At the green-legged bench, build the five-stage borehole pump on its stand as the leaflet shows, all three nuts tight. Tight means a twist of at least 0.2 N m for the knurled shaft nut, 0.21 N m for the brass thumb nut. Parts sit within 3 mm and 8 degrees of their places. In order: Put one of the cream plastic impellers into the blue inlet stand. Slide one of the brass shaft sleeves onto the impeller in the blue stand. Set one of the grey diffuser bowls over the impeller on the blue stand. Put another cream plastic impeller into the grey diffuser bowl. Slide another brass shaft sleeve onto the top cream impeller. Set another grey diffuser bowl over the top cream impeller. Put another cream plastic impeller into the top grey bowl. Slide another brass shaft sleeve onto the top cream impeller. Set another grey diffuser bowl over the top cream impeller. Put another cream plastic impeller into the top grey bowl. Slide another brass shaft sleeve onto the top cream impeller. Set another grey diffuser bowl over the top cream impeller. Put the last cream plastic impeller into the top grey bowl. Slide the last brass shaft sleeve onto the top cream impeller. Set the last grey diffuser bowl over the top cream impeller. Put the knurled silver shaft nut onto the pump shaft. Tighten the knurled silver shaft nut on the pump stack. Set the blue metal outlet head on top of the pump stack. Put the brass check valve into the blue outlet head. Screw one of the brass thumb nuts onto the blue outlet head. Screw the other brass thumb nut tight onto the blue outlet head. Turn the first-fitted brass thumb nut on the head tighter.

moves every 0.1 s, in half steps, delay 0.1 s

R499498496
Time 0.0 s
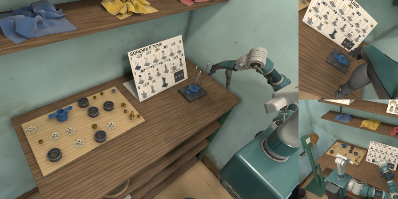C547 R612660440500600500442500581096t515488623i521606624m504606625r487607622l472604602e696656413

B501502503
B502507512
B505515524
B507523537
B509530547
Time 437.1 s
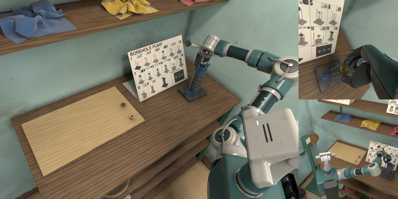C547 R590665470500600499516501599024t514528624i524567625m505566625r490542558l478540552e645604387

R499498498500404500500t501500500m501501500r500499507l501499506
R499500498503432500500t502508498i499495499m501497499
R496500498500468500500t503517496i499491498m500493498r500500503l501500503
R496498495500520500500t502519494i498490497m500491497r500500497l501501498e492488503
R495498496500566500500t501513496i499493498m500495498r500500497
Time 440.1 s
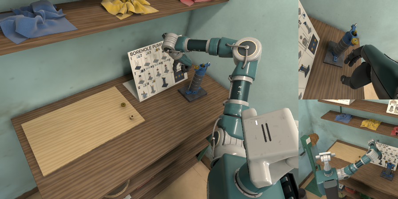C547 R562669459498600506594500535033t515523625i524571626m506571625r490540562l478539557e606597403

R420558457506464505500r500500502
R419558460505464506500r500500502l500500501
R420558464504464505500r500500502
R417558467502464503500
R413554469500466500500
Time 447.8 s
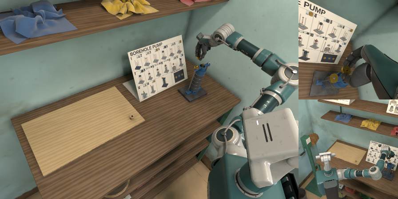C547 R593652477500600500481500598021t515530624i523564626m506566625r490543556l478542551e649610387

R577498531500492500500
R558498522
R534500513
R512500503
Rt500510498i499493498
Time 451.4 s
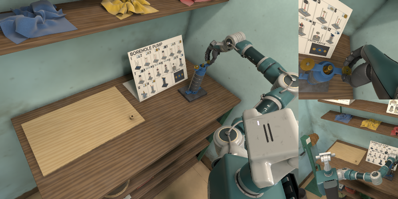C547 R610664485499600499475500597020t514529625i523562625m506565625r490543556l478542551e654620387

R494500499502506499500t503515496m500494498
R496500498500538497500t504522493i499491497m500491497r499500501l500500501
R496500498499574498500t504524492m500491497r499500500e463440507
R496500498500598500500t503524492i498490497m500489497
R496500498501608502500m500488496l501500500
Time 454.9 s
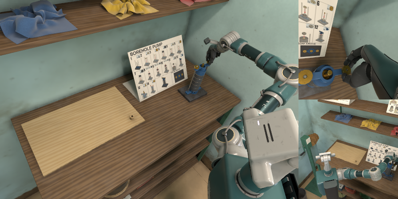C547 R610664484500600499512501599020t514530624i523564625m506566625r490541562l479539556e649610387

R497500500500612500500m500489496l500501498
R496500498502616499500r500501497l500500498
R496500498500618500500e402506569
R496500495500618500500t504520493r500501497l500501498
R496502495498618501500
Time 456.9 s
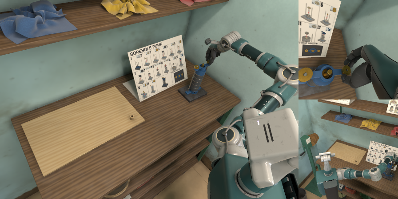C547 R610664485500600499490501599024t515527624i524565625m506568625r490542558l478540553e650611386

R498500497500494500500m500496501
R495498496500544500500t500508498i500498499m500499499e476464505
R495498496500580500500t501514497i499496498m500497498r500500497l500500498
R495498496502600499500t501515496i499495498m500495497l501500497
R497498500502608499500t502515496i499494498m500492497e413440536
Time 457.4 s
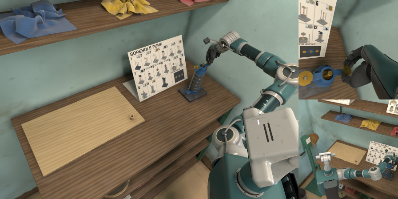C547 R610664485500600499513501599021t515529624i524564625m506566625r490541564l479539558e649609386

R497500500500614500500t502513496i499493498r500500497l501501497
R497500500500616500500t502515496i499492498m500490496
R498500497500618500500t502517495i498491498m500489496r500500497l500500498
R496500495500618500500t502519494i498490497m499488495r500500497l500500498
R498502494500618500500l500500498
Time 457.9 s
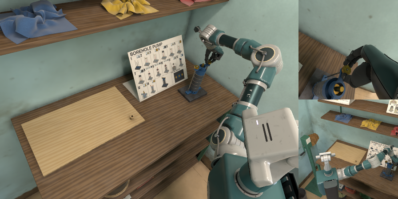C547 R610664485500600500591500541019t515531624i524564625m507567625r490540560l479540554e625599398

R498502494498614501500t502515495i499491497m499490496
R499502491498582501500t500506498i499496499m500496498r500501500l501500500
R499502491498540501500t499499500i500501500m501500500r500500501l500500501
Rt499499500m501501500
Rt499498500i500501500m501502500
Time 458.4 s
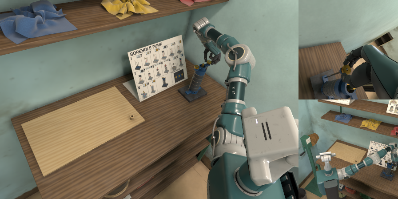C547 R611664485501600500596499473022t516529624i524566625m506567625r490541559l479540553e608609410

hold
Rm500501500
R499500498501496502500m500499500
R498498497501462502500i499498499
R498498497500418500500
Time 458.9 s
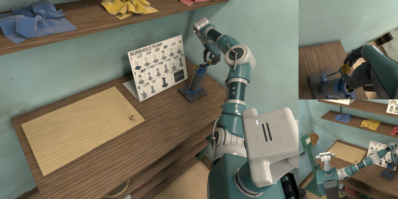C547 R610664485500600500597500476025t515528624i524568626m507569625r490540559l479540554e608609411

R499496496500390500500e581454444
R499496496500382500500
R499496498501382502500i499497500
R499498498501382502500i499497500
R499498498501382502500
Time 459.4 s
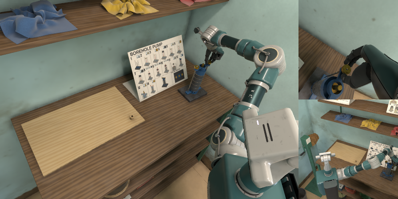C547 R610664485500600499575501566025t515528624i523567625m507569625r490540559l479540554e627599396

R500498497502384499500i500497500m499498500
R500498497502390499500e588576476
R500498497500396500500m500499500
R499500498501416502500i500498499m500498499r500500507l500499506
R499500498501452502500t501509498i500494498m500495498r500500505l500499504
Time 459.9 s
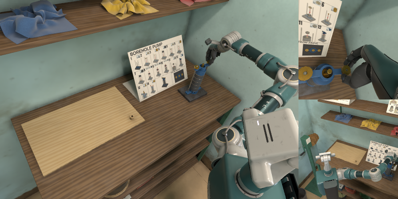C547 R610664485500600499488501599024t515527624i523565626m506567625r490540560l479540554e650612386

R496498498500500500500t501518495i499490497m500491497r500501501l500500501
R496498498500550500500t501522493i499489497m500491497r500500497l501501497
R496498498502584499500
R496498498502602499500t502521493m499490496r500500497l501501498e426424521
R496500498500608500500t503517495i498492498m499491497l500501498
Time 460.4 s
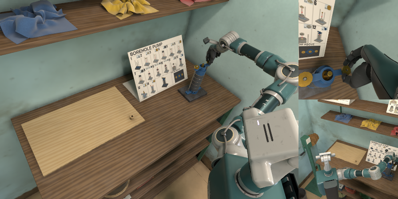C547 R610664485500600499516501599020t514529623i524563625m507566625r491540561l479540555e648608386

R496500498500614500500t503514496i498493498m499491497r499500497l500500498
R496500498500616500500t504517495i498491497r499501497l500500498
R496502495500618500500t504518494i498490497m500490496l500501498
R496502495500618500500t504519494r500501498
R496502495498618501500r500501498l500501499
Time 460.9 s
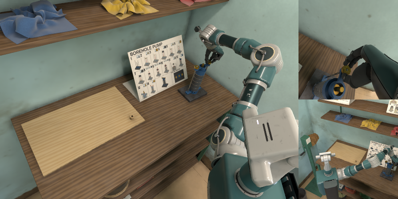C547 R611664485500600500592500539020t514530623i524564625m506565625r490541557l478541552e625598398

R496502495498612501500t503515496i499491497m500492497r500501499
R497504492498578501500t501505499i499496499m500497499
R497504492498532501500t500499500i500501500m500501500r500499501l500500501
R497500492498468501500t500498500r500499501
R496500495498416501500i500501500m500501500
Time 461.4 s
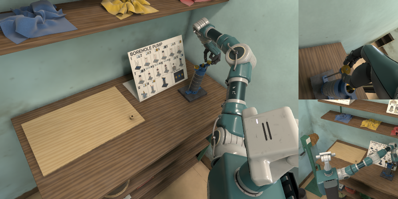C547 R611664485501600500597499477022t515529624i524566626m506567625r490541557l478542552e608608410

R496498495500388503500e583458445
R498498497500382503500
R499498498498380501500i499498499
R499498498500380500500i499497499
R499498498500382500500
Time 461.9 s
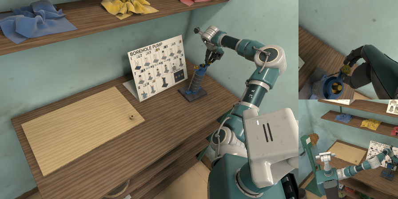C547 R610664485500600499574500568024t515528624i524567625m506568625r490541557l478542552e627598396

R500498497501384502500
R500498497501390502500m500499499
R500500497501396502500i500501500e574594493
R499500498500420500500t500498501m500495500r500499509l501497507
R499500498500456500500m500497501
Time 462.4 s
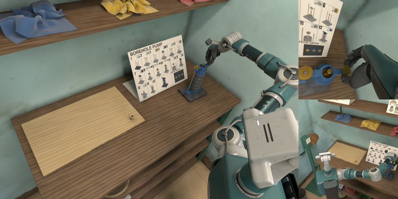C547 R610664485500600499487501599024t515527624i524566625m506567624r490541558l478542552e650611386

R496498498500506500500m500497501l501498506
R495498496500554500500t501506499i500498500m500499499r500500502
R495498496502586499500t501514497i499494499m500496498r500501498l500501498
R495498496502602499500t501512497r500500497l501500497e425428522
R496500498500610500500t501512497i499494498m500492497r500500497l501500497
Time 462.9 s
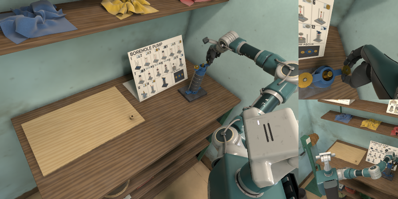C547 R610664485500600499517501598021t515529624i524565625m506566625r490540565l479539558e647607386

R497500500501614502500t502513496i499492498m500490496r500500497l501501498
R496500498500616500500t502515496m500489496r500500497l500500498
R496500495500618500500t502518494i499491497r500500497l500500498
R496502495500618500500t503520494i499490497m499488495r500500497l500500498
R496502495498618501500t502519494l500501498
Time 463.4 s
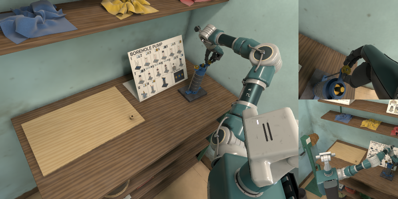C547 R611664485500600500593500538020t515530624i524564625m507566625r490540560l479539554e624598398

R497502492498610501500t502514496i499493498m499490496l500500499
R499504491498574501500t500504499i499498499m500497499r500500501
R497502492498534501500t499499500i499501500m501501500l500499501
Rt499498500i499501500m501502500
hold
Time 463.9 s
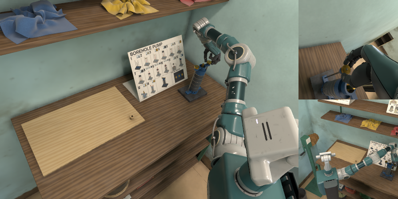C547 R610664485501600500596499474023t516529624i524566625m506568625r490540560l479539554e607608410

R498502494i500499500
hold
R499500496500492503500
R498498497500454500500
R499498498500410500500i499497499
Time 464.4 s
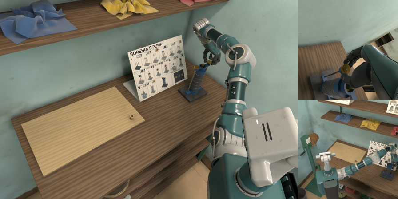C547 R610664485500600499598500478025t515528624i524568626m507568625r490540560l478539554e608608410

R499496496500388500500
R499496496501382502500e593472440
R499496498501382502500i500497499
R499498498501382502500
R499498498502382499500i500497499m500499500
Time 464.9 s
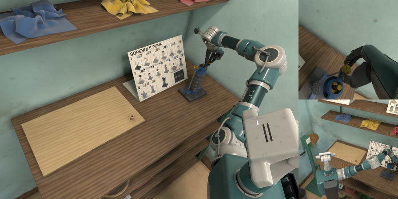C547 R610664485500600499572501569024t515528624i524567625m507569625r490540560l478539554e628598395

R500498497502384499500
R500496497501390502500
R500498497501398502500t500499501i499501501m500499500r500500502l500500502
R502498499503424500500t500499500i500503501m500497500r500500506l500500506
R499500498503460500500t501508498i499499500m499495498r500500504l501500504
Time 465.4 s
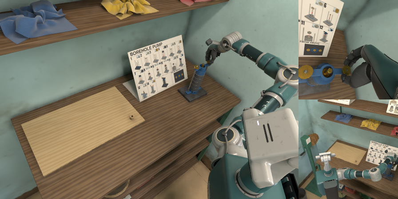C547 R610664485500600499485501599025t515527624i524566625m507568625r490540561l478539555e650611386

R496498498500510500500t501518495i499493498m499492497r500501500l501501500
R496498498500558500500t502523493i499490497m499490496r500500497e465450506
R496498498500588500500l501500497
R494498499500604500500t503521493i499491498m500490496r500500497l500500498
R494498499500610500500r500500497l500500498e406442541
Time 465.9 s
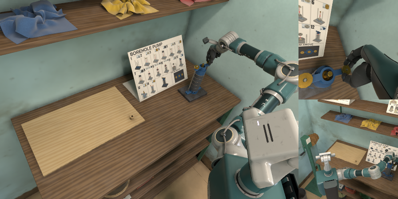C547 R611665484499600499519501598019t515530624i524564625m506565625r490540562l479539556e647607386

R496500498502614499500l500500498
R496500498500616500500m500489496r500500497l500501498
R496500498500618500500
R498502497498618501500
R496502495498618501500t503519494m500490496r499501499l500501498
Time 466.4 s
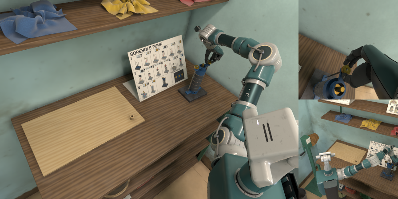C547 R611664485500600501593500536019t514531624i524565625m506566625r491540558l479541553e623598398

R498502494497608500500t502513496i499494498m500493497r500501499l500500499
R498502494497570500500t500504499i500498499m500498499r501500500
R497502492498520501500t500499500i500501500m499500500r500499501l500499501
R497500492500456503500t500498500m500501500l500500501
R498500494500408503500t500498500i499501500m500501500
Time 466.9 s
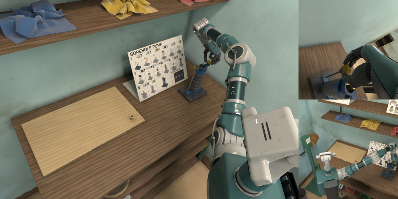C547 R610664485501600500598499479022t515530624i525567625m506567625r491540558l478540552e607607410

R499498496498386501500e585460444
R499498498500382500500
R498498501500382500500i500498500
R499498498500382500500i500498500
R500498497500384500500m500499500
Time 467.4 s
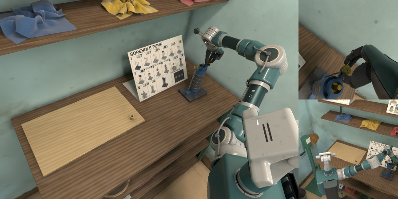C547 R610664485500600499571500571025t515528624i524567625m506569625r490540558l478541553e627598395

R502498496501388502500
R500498497501394502500
R502498499501400502500t500498501r500500502l501499502
R500498500501426502500t501499500r500500508l501498507
R499500498502462499500t501509498i499495499m500496499r500501506l501499505
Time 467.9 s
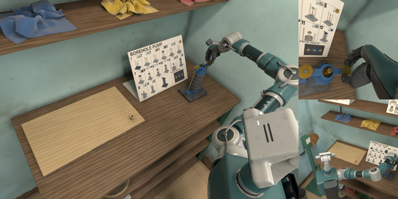C547 R610664484500600499492501600025t515527624i524566625m506568625r490540559l478540553e650611386

R495500496502510499500t502518495i499491498m500492497r500501501l500500501
R495498496500558500500t502523493i499489497m500490496r500500497l501500497e466450505
R496498498500590500500r500500497l501500497
R494498499500604500500t503521493i498489497m499491497r500500497l501501498
R494498499500610500500r500500497l500500498
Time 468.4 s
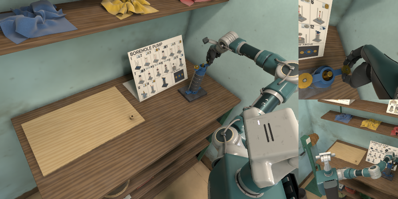C547 R611665484500600499519501598020t514530624i524564625m507565624r490540561l479539555e647606386

R494500499500614500500l500500498
R496500498500616500500t504520493r500501497l500500498
R496500498500618500500
R498502497499618498500e403540575
R496502495497618500500t504519494r499501499l500501499
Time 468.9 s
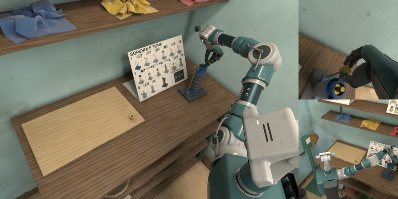C547 R611664485500600500593500536019t514531624i524565625m505566625r490541557l479540553e622597398

R498502494498608501500t503513497i499492498m500493498
R498502494498570501500t500504499i500497499m500498499r500500499l501500500
R497502492498530501500t499499500i500501500m500501500r501499500l500499501
R497502492498508501500t499499500m500502500
Rt500498500i499501500
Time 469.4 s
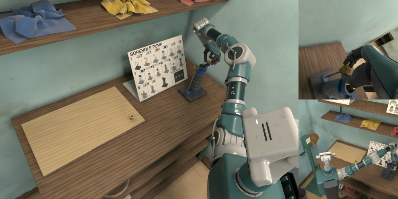C547 R610664485500600500597500474022t515529624i524567626m506567625r491541557l479540552e607608410

Rt500499500
hold
R499500496500490500500
R498498497500450500500i500498499
R498496497501408502500i500497499
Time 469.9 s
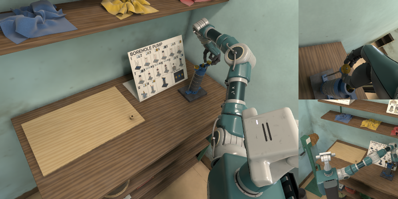C547 R610665485501600499598499480025t514528624i524569626m506568625r491541557l478540553e607608410

R501494494501386502500
R500496497501382502500
R500498500500382500500i499496499
R499498498502384499500
R499498498502386499500
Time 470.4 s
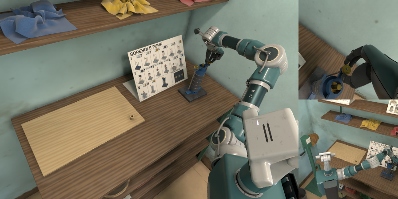C547 R610665485500600499570501571024t514528624i523567625m505568625r491541557l478540553e627597395

R500496497500388500500i500498500e600560467
R502498499501394502500
R502498499501400502500t500499500i500499500m501500500r500500502l501500502
R502498499503426500500i500502500m501496500r499500509l501499507
R499500498502462499500t500499500
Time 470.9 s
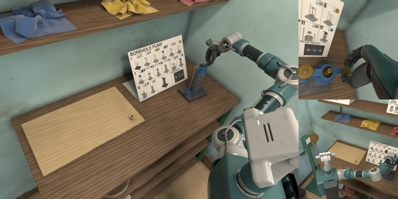C547 R610664485500600499485501599025t515527624i523565625m506568625r491541558l479539554e650611386

R496500498500512500500m500496500
R495500496500558500500t501505500i500498500m500499500
R495498496500588500500t502513497i500494499m500497498r500500498l500501498e437424511
R495498496500602500500m500496498r500500497l501500497
R494500499500610500500t501513496i499494498m499493497
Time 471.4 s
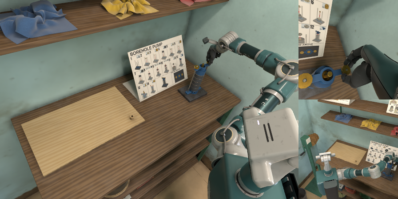C547 R611665484500600499519501598021t515529624i524565625m507566625r490541565l479539559e646605386

R494500499500614500500t502514496i499493498m499491497r500500497l501500497
R496500498500616500500t502516495i499492497m499490496r500500497
R496500498500618500500t503518494i499491497m500489495l500500497
R498500497499618498500m500489496r500500497l500500498
R496502495497618500500t503519494i498490498m500488496l500500498
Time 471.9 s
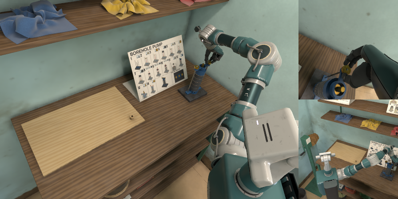C547 R611665485500600500593500536019t514530623i524564624m506565624r490540560l479539554e621597398

R498502494498608501500t502513496i499493498m500492497
R498502494498570501500t500504499i500498499m500497499r500500501l500500501
R497502492498520501500t500499500i500500499m500501500
R497500492500456503500t500499500e533484484
R496498495500408503500
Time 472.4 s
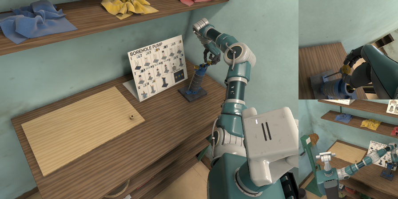C547 R610665485501600500598499479022t515530623i525566624m506567625r490540560l479539554e606607410

R499498496498386501500
R499498498500382500500
R497498500500382500500m500498499
R498498497500382500500
R498498497501384502500i500498500
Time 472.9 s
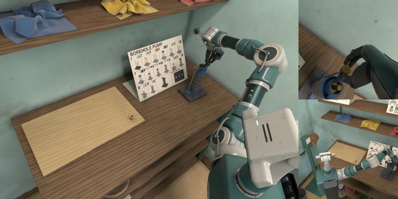C547 R610665485501600499571500570023t515529624i524566624m506568625r490540560l479539554e626597395

R500498497501388502500t499501500
R500498497501394502500
R500498497500400500500t500499500i499502501m500499500r500500503l500500502
R499498498500424500500t500499501i499498501m500501501r500500506l500500505
R499500498500460500500t501508499i499498500m500497500r500500504l500500504
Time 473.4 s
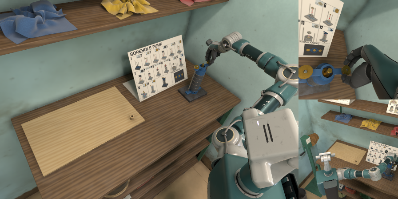C547 R610664485500600499485501599024t514527624i524566625m506567625r490540562l479539556e649610386

R496500498502510499500t502517496i499494498m500493498r500501500l500501500
R495500496502558499500t502520494i499493498m500492497r500500497l501501497e465448503
R495498496500590500500t502517495i499494498m500494498
R494498499500604500500t503517494i499493498m500493497r500500497l501501498
R496500501500610500500t503519494i499491497m500491496r500500497l500500498
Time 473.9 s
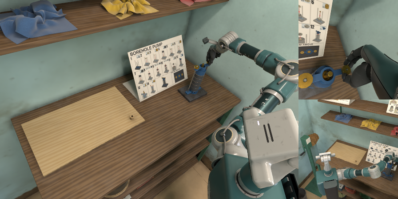C547 R611665484500600499520501598020t514530624i523565625m506566625r490540562l479540556e646605386

R496500498500614500500l500500498
R496500498500616500500t504521493i499489497m499489496r500500497l500500498
R496500498499618498500l500501498
R498500497499618498500e406540575
R496502495500618500500m500489496r499501498l500501498
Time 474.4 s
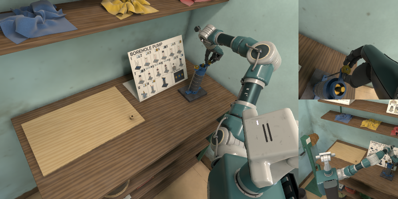C547 R611665485500600500593500536019t513531624i525564625m506566625r491540558l479541553e621596398

R498502494498608501500t503514496i498493498m500492497r500501499l500500499
R498502494498570501500t501504499i499498499m500498499r500500501l500500501
R497502492498530501500t500499500i500501500m500501500
Rt500498500m500501500
Ri500501500m500501500
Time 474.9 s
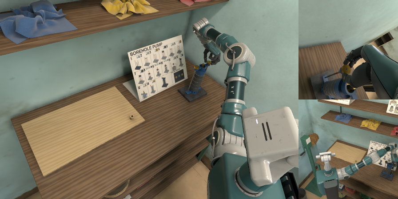C547 R610664485501600500597499474022t514530624i525566625m506567625r490541558l478541553e606607410

hold
R499500496
R499500496498490501500i499498500
R500498497500450500500i499498499m500499500
R499496498501408502500i499497499
R499494496501386502500i500497499
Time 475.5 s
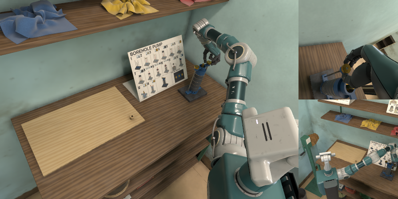C547 R610665485500600499599500487024t514529624i525568626m506568625r490541559l478541553e609605408

R499496496500382500500
R499498498502382499500i500496499m500498499
R497498500503384500500m500498499
R499498498501386502500
R500498497500388500500
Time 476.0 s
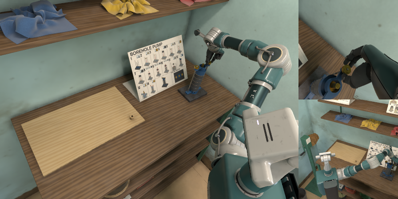C547 R610665485500600499563501578023t514529624i525566625m505568625r490541559l478541553e631596392

R500498497500394500500m500498499e590582482
R502498499502400499500t501498501i499500501m501500500r500500502l500499502
R499500498503426500500t501503500m501499500r500500507l501498507
R499500498500460500500t502512497i499497499m500496499r500500505l501498504
R496498498500510500500t502521493i499492497m500492497r499501500l501500500
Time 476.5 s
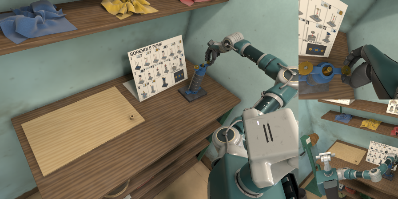C547 R610665485500600500481500598024t515527624i524565625m506567625r490540561l478540555e652614386

R496498498500558500500r500500497
R496498498502590499500t501521493m500492497r500500497
R496498501502604499500t502518494i498493498r500500497l500500498e412422524
R496498501500610500500t501512497i499496499m500494498l500500498
R497500500500614500500t502514496i499495499m500492498r500500497l500500498
